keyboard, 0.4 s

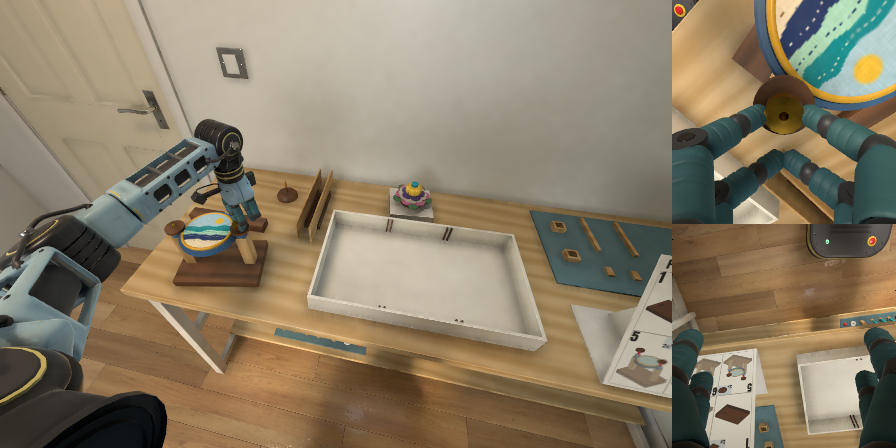R 425 311 35, 0 100 0, -94 0 34, 112, tips 19 -66 131, 19 66 131, -19 66 131, -19 -66 131. L -229 502 504, 0 100 0, -62 0 78, 20, tips 19 18 130, 19 -18 131, -19 -6 127, -19 6 127. Base. Head 20 46. Camera 681, 0 72 70, 100 0 0

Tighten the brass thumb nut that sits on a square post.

L> s16 e51 x15
